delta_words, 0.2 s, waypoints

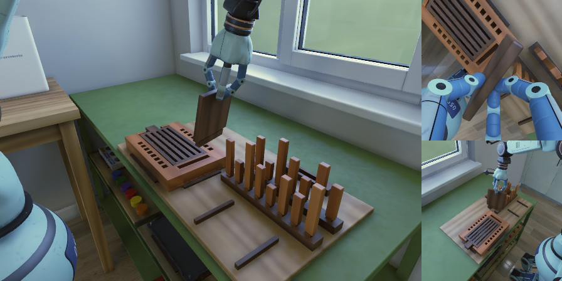R 16 215 634, -25 96 15, 76 29 -58, 9, tips 0 -18 146, 7 7 143, -7 7 143. Base. Camera 466, -1 47 88, 100 2 0

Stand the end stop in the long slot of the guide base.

R left 44 down 50 near 16 cw 16 tipleft 3 close 9t500511495i496494496m504494496 B499500500
